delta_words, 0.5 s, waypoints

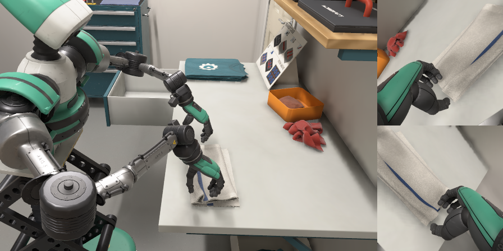R 48 658 742, -15 99 -4, 94 16 29, 46, tips 15 20 124, 20 80 124, 4 81 124, -12 74 122, -27 76 109. L 34 656 1019, -15 99 3, -98 -15 16, 45, tips 15 -20 124, 21 -81 123, 4 -79 125, -13 -74 121, -28 -76 109. Base. Camera 1520, 1 51 86, 100 -2 0

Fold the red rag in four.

R left 1 up 63 near 2 tipaway 2 cw 7 tipright 8 close 8t500500500i501493501m500493501r500500500l500500500 L left 1 up 64 away 1 tipnear 2 cw 3 tipright 9 close 7t500500500i500508502m500505501r500500500l500500500
